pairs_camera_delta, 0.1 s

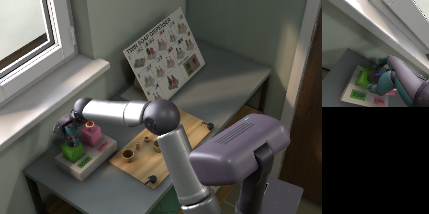R -328 117 1693, 3 75 66, -71 -45 54, 49, tips 15 15 124, 24 78 125, 7 79 125, -10 40 66, -21 39 59. Base. Camera 1354, -1 -74 -67

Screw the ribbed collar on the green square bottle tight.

position x=+0 y=-3 z=+0 rotation rx=-0.6 ry=-18.8 rz=-15.6 grip=+1 thumb thumb_x=+0 thumb_y=+0 thumb_z=+0 index index_x=+0 index_y=+0 index_z=+0 middle middle_x=+0 middle_y=+0 middle_z=+0 ring ring_x=+0 ring_y=+0 ring_z=+0 little little_x=+0 little_y=+0 little_z=+0 | base forward=+0 left=+0 turn_left=+0.0
